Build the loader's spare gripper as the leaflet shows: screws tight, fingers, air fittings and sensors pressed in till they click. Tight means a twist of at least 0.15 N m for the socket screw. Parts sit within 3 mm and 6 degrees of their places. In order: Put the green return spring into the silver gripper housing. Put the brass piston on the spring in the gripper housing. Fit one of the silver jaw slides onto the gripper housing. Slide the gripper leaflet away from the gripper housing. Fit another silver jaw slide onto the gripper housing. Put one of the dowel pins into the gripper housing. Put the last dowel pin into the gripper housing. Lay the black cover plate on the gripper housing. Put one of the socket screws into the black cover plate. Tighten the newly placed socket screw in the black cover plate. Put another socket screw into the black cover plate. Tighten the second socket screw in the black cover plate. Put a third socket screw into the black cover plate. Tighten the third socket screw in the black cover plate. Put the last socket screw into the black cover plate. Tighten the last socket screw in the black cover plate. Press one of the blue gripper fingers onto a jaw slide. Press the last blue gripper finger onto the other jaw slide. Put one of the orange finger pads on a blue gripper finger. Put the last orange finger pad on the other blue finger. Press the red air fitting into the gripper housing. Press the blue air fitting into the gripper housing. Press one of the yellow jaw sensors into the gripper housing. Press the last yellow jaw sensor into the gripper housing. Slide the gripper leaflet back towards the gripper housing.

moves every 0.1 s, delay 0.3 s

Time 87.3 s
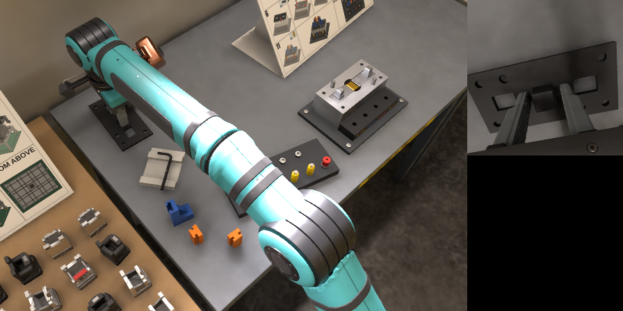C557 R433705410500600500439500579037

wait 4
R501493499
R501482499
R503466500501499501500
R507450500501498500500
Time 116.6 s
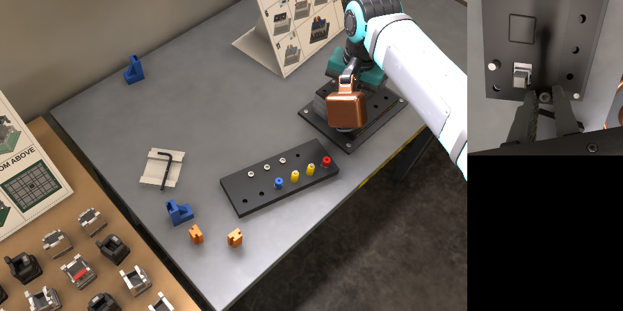C557 R565686406501600500596499472019

hold
hold
R501498498
R501498498500506500481
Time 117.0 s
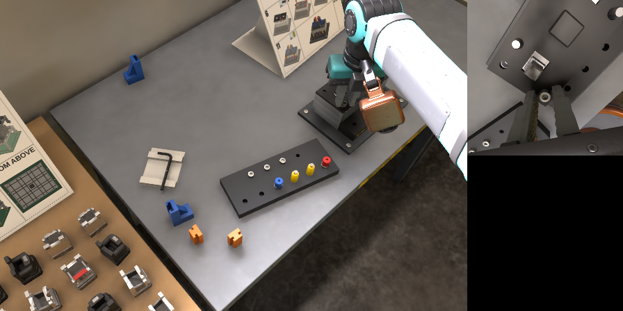C557 R565686406501600500600499505019

R501498498500515500500
R500498499500531500500
R500498498501548500500
R500498498501562500500
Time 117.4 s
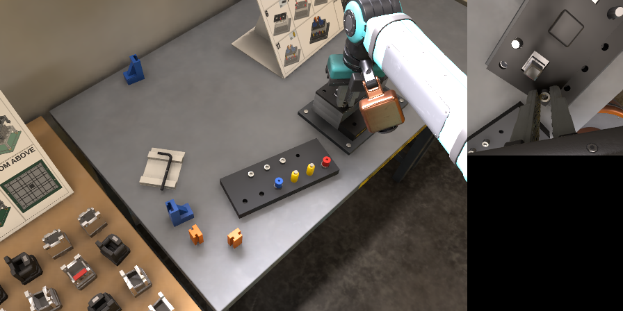C557 R565686405501600500600499502012

R500498498501569500500
R500499498500571500500
R500499499500571501500
R500499499500571501500
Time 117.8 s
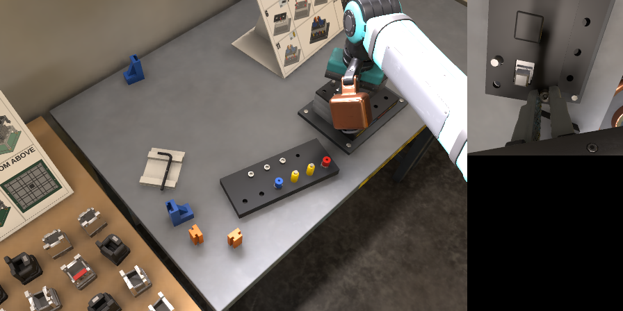C557 R565686405501600500587499451012

R500499499500572501500
R500499499500572500500
R500499499501572500500
R500499499501571500500
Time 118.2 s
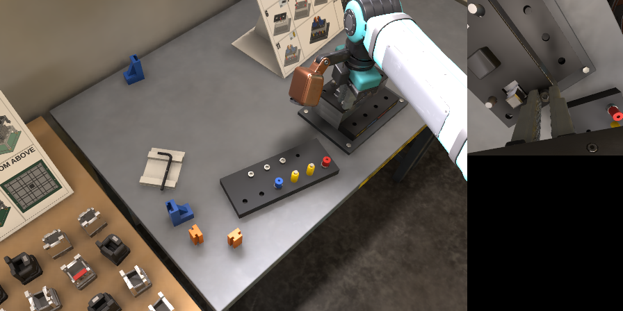C557 R565686405500600499524499403012

R500499499501571500500
R500499499501571500500
R500499499501572500500
R500499499501572500500
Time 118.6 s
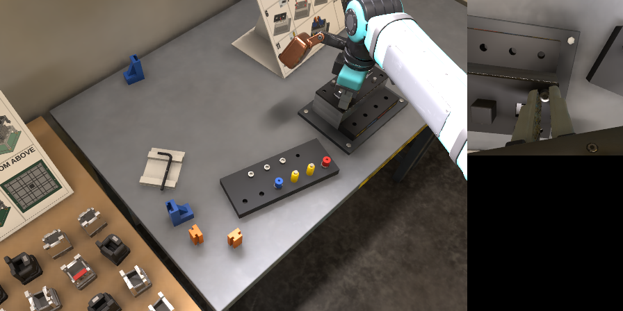C557 R565686405499600499437499422012

R500499499500572500500
R500499499500571499500
R500499499500571499500
R500499499500571499500
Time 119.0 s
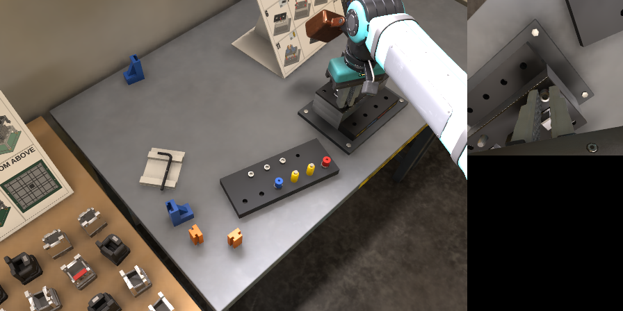C557 R565686405499600499401499483012

R500499499501572499500
R501499499500572499500
R501499499500572500500
R501499499500571500500
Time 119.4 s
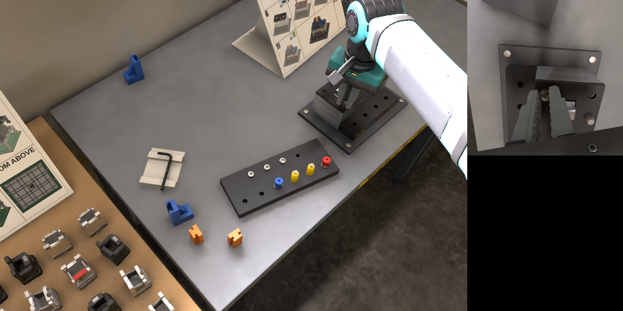C557 R565686405499600500420499560012

R501499499500571500500
R501499499500571499500
R501499499500572499500
R501499499500572500500
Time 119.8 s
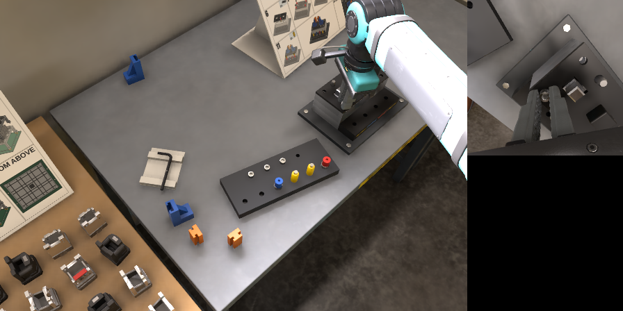C557 R565686405499600501500499600012

R501499499500572500500
R501499499500559500500
R501499499499537500500
hold
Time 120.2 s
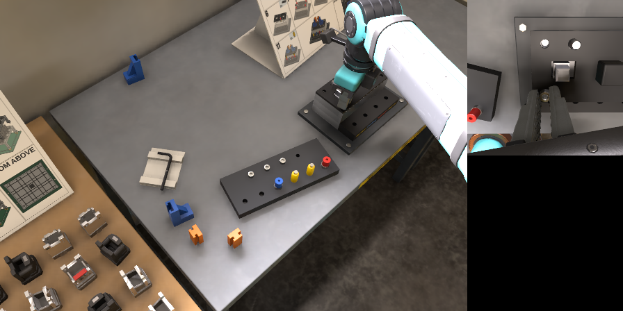C557 R565686405500600501573499568012

R501499499500505500500
hold
hold
hold
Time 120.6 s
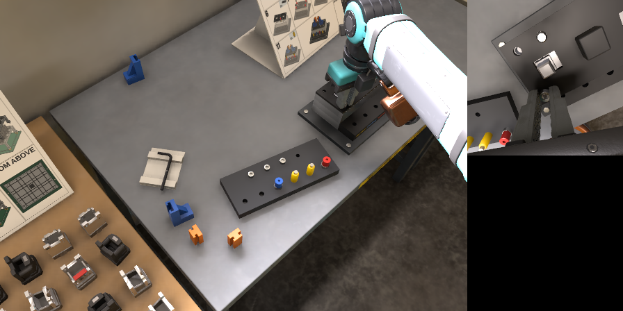C557 R565686405500600500591500541012

R500499499500500500500
hold
hold
hold
R500498499500500500500
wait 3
R500498499501498500510
R501499499501489500507
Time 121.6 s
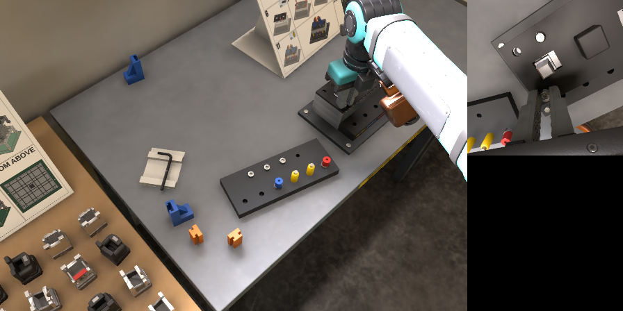C557 R565686405500600500592500540012

R501499498501477500500
R501499498500459500500
R500498499500444500500
R500498499500434500500
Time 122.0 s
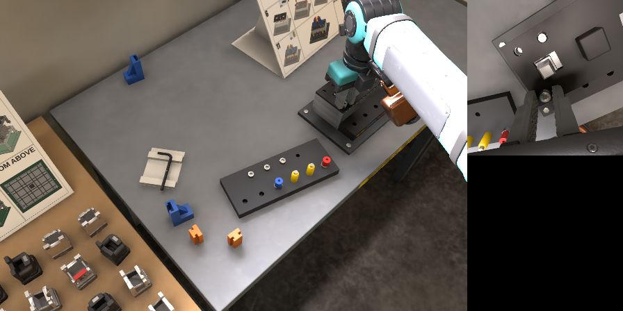C557 R565686406500600500589500545019

R500498499501430500500
R500498498501429500500
R500498498501428500500
R500499499501428500500
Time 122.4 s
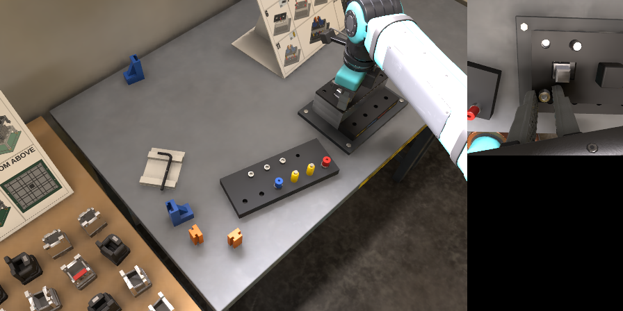C557 R565686406500600500547500589019

R500499499501428500500
R500499499501429500500
R500498498501429500500
R500498498500428500500
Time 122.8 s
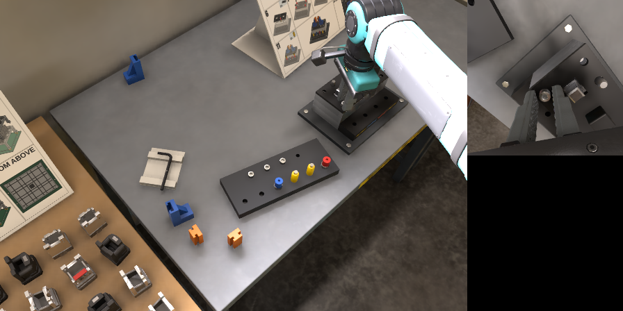C557 R565686406499600500457500590019

R501498498500428500500
R501498499500428500500
R501499499500429501500
R500499499500429501500
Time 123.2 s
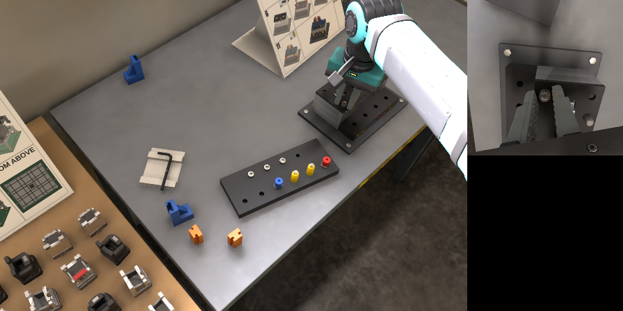C557 R565686405500600500408500540019

R500499498500429501500
R500498498500428501500
R501498498500428500500
R501498499500428500500
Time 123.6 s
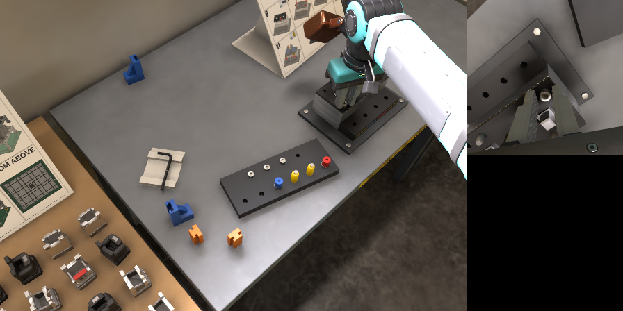C557 R565686406500600499412499452019

R501499499500429500500
R500499499500429500500
R500499499499429500500
R500498499499428500500
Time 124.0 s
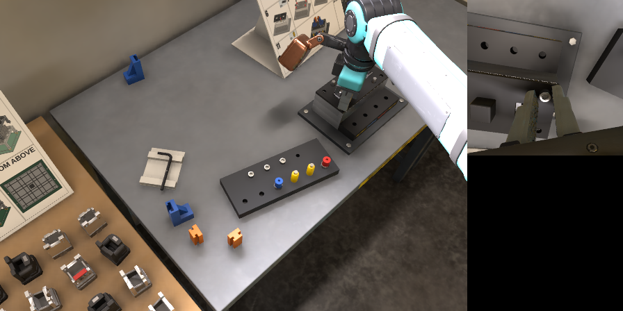C557 R565686405500600499466500406019

R500498499499428500500
R500498499500428500500
R500498499500428500500
R500499499500429500500
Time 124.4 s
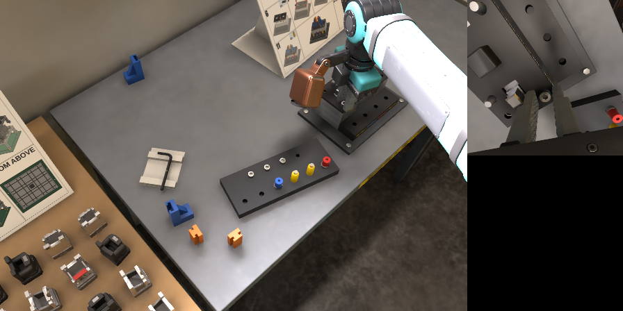C557 R565686405501600499554499416019

R500499499500432500500
R501499499500451500500
hold
hold
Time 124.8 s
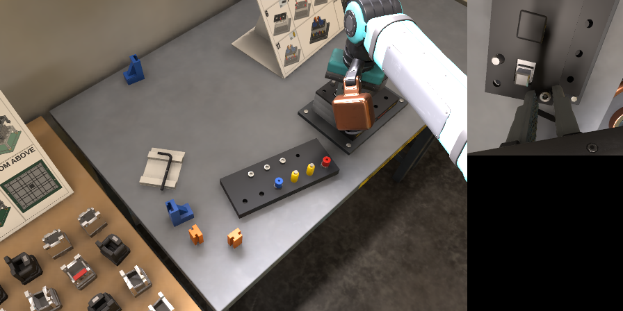C557 R565686406500600500598500482019

hold
R500498498500500499500
hold
hold
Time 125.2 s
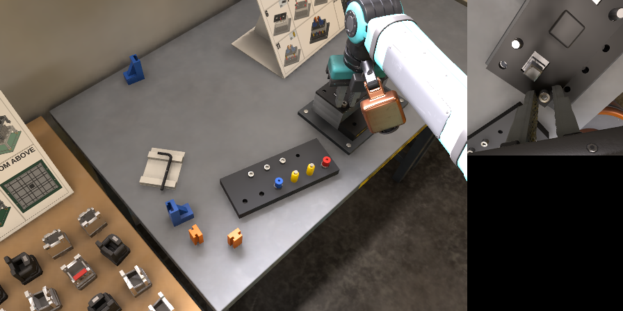C557 R565686406500600500600500505019

hold
R500499499500510500481
R500499499500522500500
R500499499500541500500
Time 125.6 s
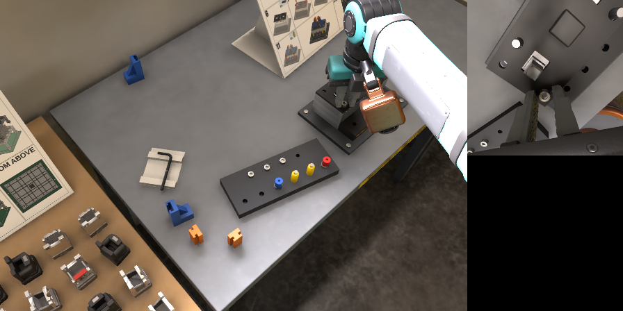C557 R565686405501600500600499505019

R501499499500556500500
R500499499501566500500
R500499498501570500500
R500499498501571500500
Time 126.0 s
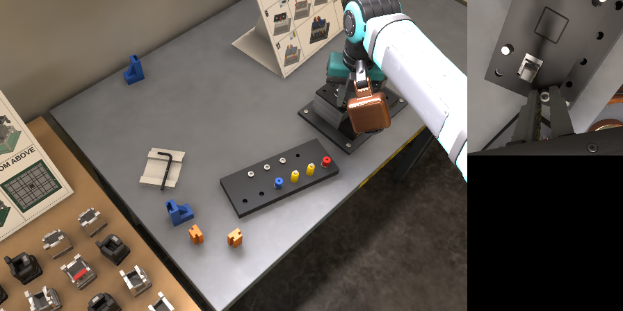C557 R565686405501600499597499477012

R500499498500572501500
R500499498500572501500
R500499499500572501500
R500499499501571500500
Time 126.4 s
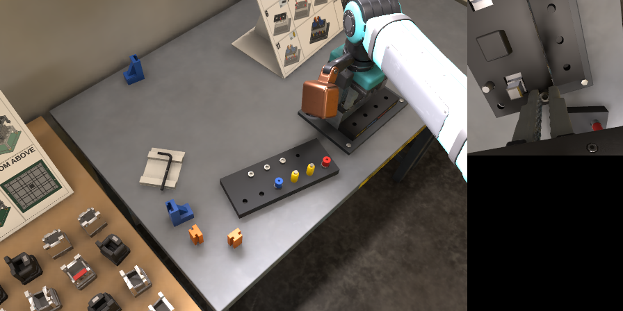C557 R565686405501600499543499410011

R500499499501571500500
R500499499501571500500
R500499499501572500500
R500499499501572500500
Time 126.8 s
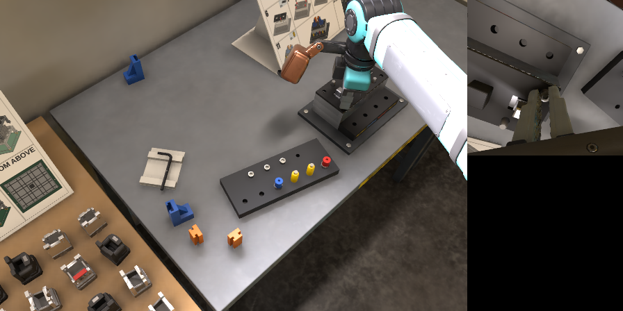C557 R565686405500600499464499407011

R500499499501572500500
R500499499500571500500
R500499499500571499500
R500499499500571499500
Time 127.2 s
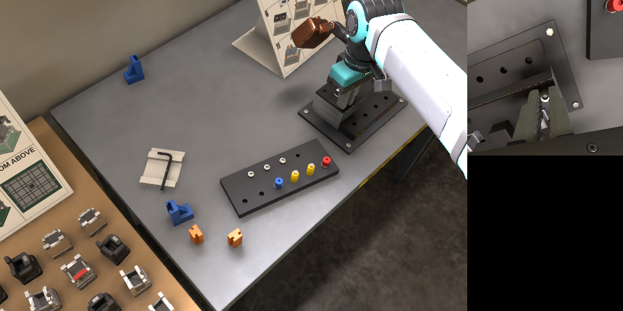C557 R565686405499600499411499454011

R500499499500572499500
R500499499501572499500
R501499499500572499500
R501499499500571499500
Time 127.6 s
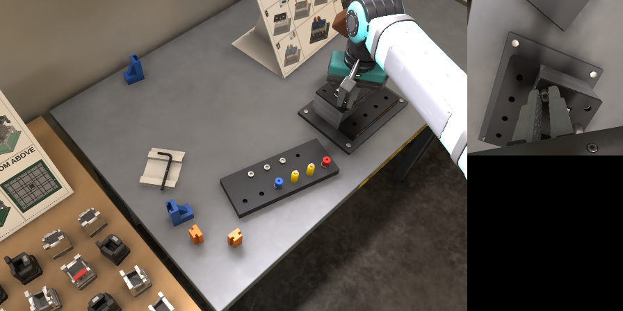C557 R565686405499600500409499542011

R501499499500571500500
R501499499500571500500
R501499499500572500500
R501499499500572500500
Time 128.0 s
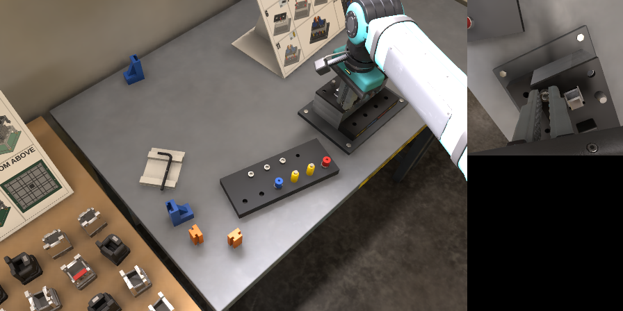C557 R565686405499600501460499591011

R501499499500572500500
R501499499499572500500
R501499499499568500500
R501499499499549500500
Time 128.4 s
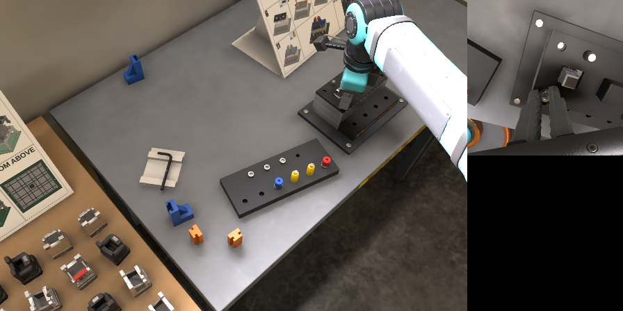C557 R565686405500600501539499592011

hold
R501499499500509500500
hold
hold
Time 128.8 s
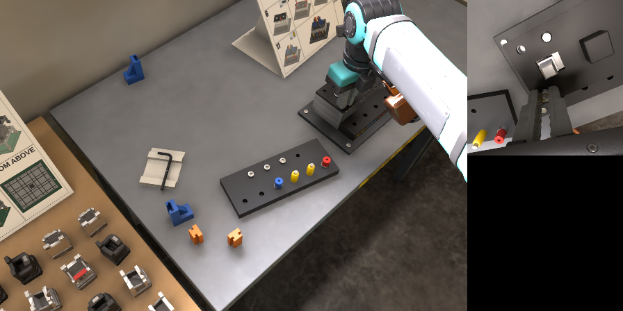C557 R565686406500600500590499543011

hold
R500498499500500500500
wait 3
R500498499500500500500
hold
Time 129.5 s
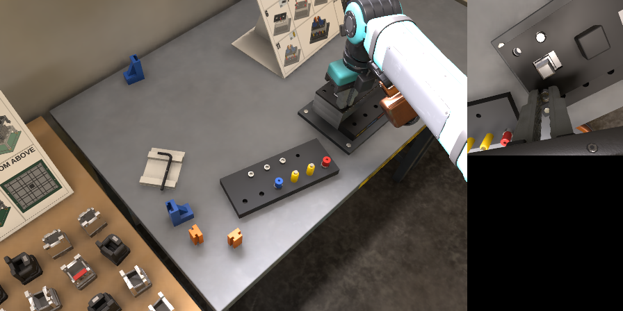C557 R565686406500600500592500540011

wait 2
R501499499501489500510
R501499499501477500508
R501499499501459500500
R500499499500446500500
R500498498500437500500
R500498498500433500500
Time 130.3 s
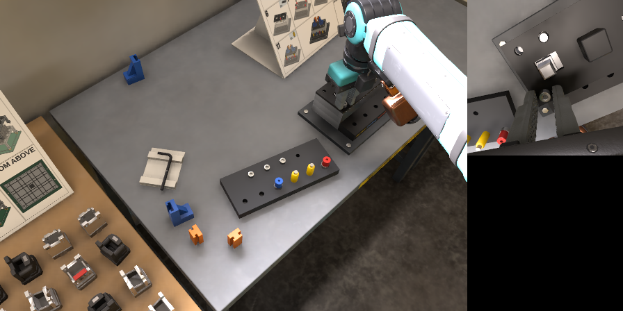C557 R565686406500600500585500553019

R500498498501432500500
R500498499501431500500
R500499499501431500500
R500499499501432500500
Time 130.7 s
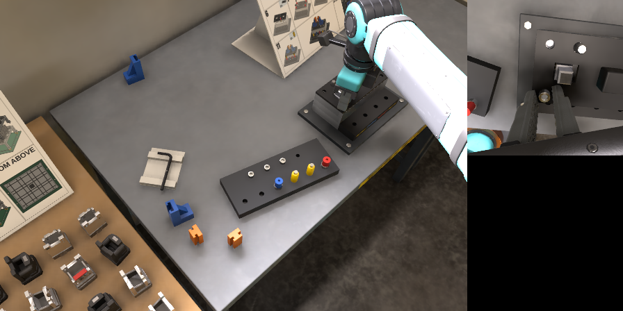C557 R565686405500600500531500595019

R500499498501432500500
R500498498501432500500
R500498498500432500500
R501498499500432500500
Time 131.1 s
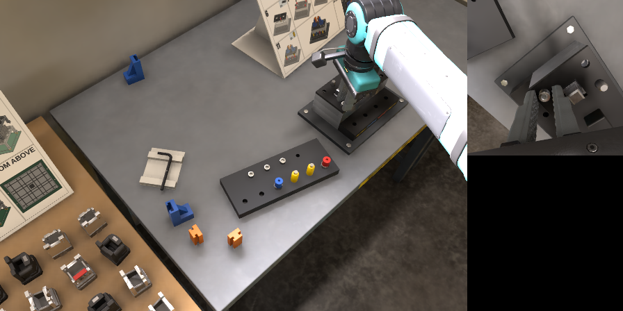C557 R565686406500600500454500589019

R501499499500432500500
R501499499500432501500
R500498498500432501500
R500498498500432501500
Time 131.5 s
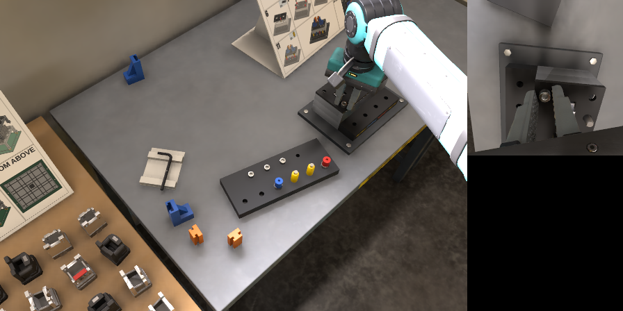C557 R565686405500600500409500540019

R500498499500431501500
R501499499500435500500
R501499499500453500500
hold
